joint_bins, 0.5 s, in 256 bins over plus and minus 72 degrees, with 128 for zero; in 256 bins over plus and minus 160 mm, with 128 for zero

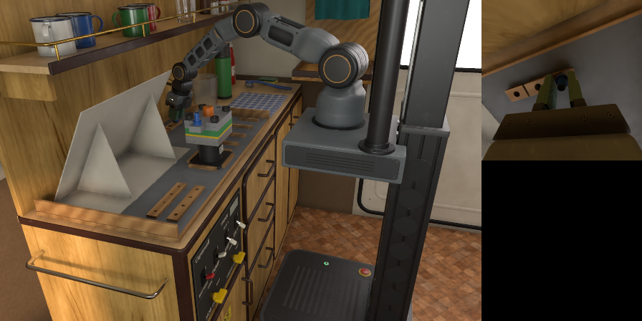R joints 10 63 66 2 31 -5, 693 -111 851, 34 -4 -94, -12 -99 0, 22. Torso joints 537. Base. Camera -80 1121 1341, 34 -83 -44, -93 -37 -2

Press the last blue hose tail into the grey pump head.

128 127 128 128 128 128 21 128 128 128 128
